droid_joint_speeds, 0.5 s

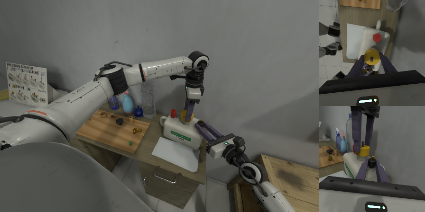R joints 33 18 -54 85 -108 16 -36, 571 108 147, 54 83 -17, 84 -54 0, 29. L joints 84 28 -78 72 -97 96 162, 564 181 186, 0 -1 -100, 87 50 -1, 59. Torso joints 365. Base. Head 36 40. Camera 139 49 593, 62 44 -64, 58 -81 0

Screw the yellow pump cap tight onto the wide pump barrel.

[0.00, 0.00, 0.00, 0.00, 0.00, 0.00, 0.00, 1.00, 0.00, 0.00, -0.03, -0.01, 0.01, -0.02, -0.86, 0.62, 0.000, 0.000, 0.000, 0.000, 0.00, 0.00]
